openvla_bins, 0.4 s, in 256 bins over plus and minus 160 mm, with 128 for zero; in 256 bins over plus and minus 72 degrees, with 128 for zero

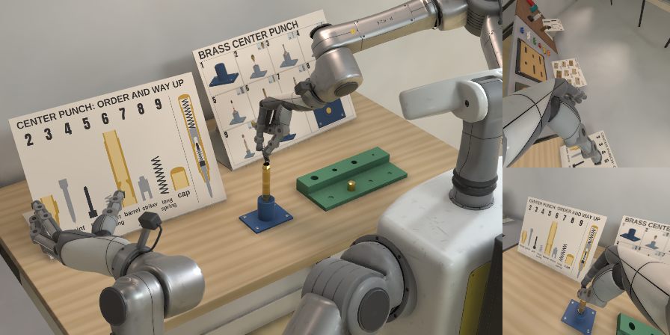R 26 -44 1717, -33 91 26, -63 -42 66, 0, tips 16 37 134, 17 59 136, 7 47 73, -11 45 65. L -262 54 1243, -22 -58 78, 97 -22 11, 104, tips 9 10 133, 25 -112 135, 6 -113 135, -11 -113 131. Base. Camera 1072, -1 -84 -54

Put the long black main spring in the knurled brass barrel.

125 131 128 128 128 128 0 128 128 128 128 128 128 128 128 128 128 128 128 128 128 128 128 128 128 255 128 128 128 128 128 128 128 128 128 128 128 128 128 128 128
